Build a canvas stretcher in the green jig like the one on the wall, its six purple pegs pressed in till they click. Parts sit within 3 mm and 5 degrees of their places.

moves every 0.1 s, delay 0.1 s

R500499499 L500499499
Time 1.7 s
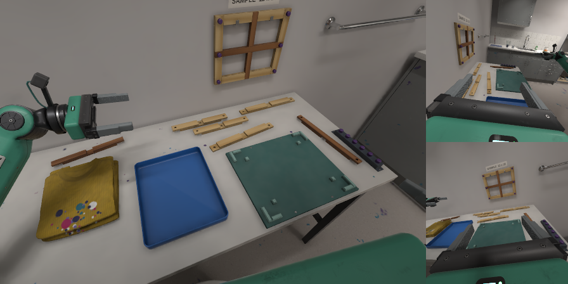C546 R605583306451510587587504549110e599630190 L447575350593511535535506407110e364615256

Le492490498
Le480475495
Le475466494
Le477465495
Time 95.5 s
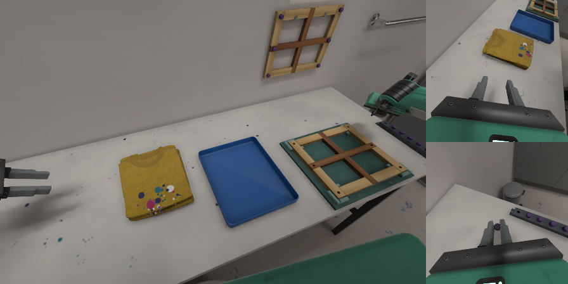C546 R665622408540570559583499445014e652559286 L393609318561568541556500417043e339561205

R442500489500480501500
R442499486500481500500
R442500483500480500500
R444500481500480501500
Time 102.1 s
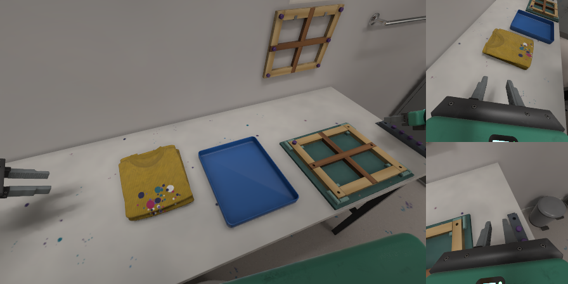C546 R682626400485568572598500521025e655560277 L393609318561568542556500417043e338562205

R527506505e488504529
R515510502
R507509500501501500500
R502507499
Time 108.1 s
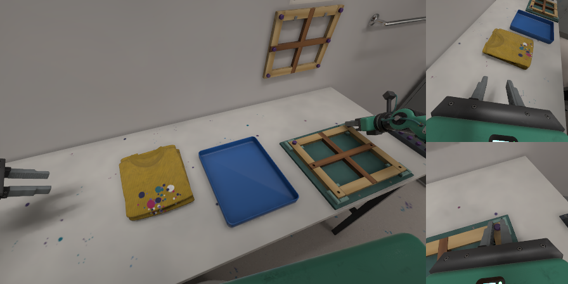C546 R645633403485566574598499521014e655560278 L394609318561568542556500417043e339562206

R500515499
R500511499
R500506499
R501501499
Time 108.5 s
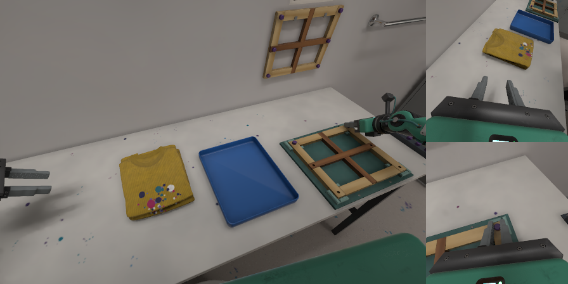C546 R645635403485565574598498521014e655560279 L394609319561568542556500417043e339562206

R501500499
hold
hold
R500499499
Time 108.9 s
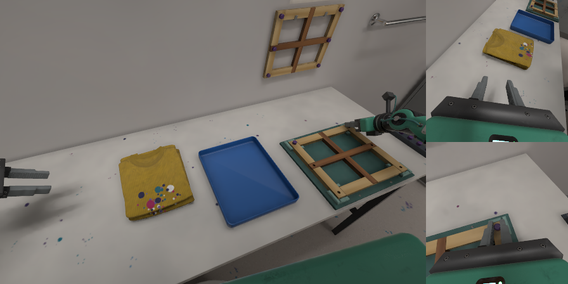C546 R644635402485567573598499522014e655560277 L393609318561568542556500417043e339562205

hold
hold
R500498499500500500511
hold
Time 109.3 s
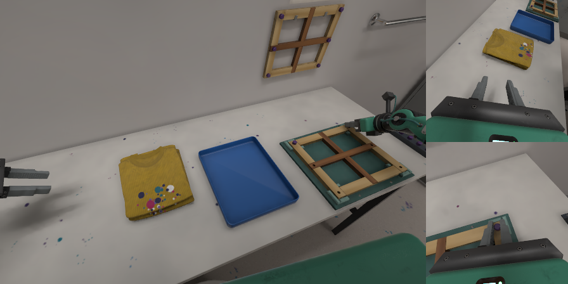C546 R644635402485567573598499522014e655560277 L393609318561568542556500417043e339562205

R500498499
hold
hold
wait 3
R505486498
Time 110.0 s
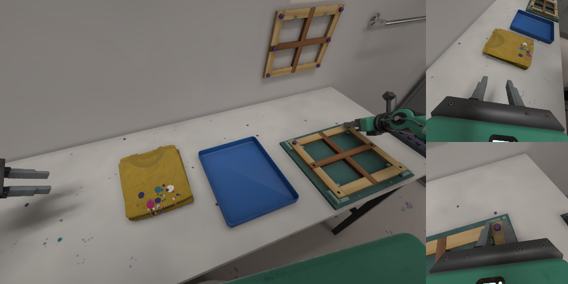C546 R644634402485567573598499522025e655560277 L393609318561568542556500417043e339562205

R514474497
R529476494
R544485492499500500500
R552492491498500500500
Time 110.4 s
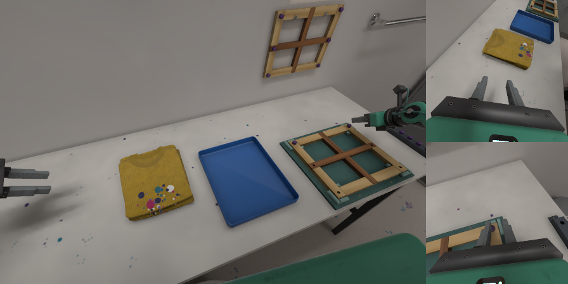C546 R651627401485567572598499521025e656560273 L393609318561568542556500417043e339562205

R553496491
R554498491499500499500
R554498491498500499500
R549499492
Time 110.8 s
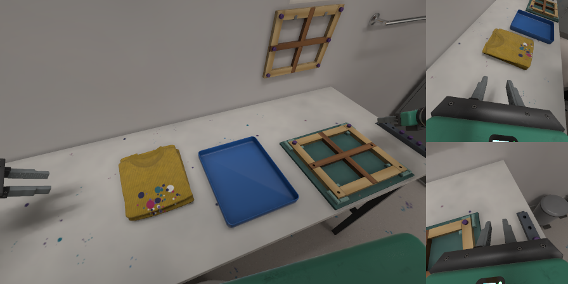C546 R675625397485569571598499521025e656560273 L393609318561568542556500417043e338562205

R543503492
R531507495
R518510497
R507510498
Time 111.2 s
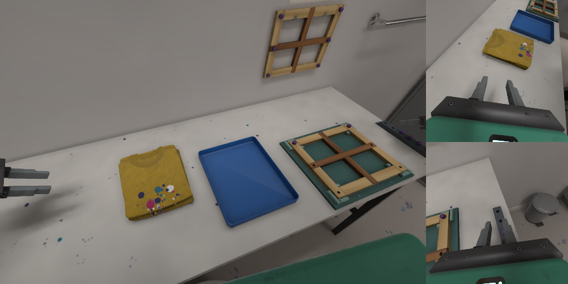C546 R693627394485570570598499522025e654561281 L393609318561568542556500417043e338562205

R502507498
hold
R499500499
R499499499
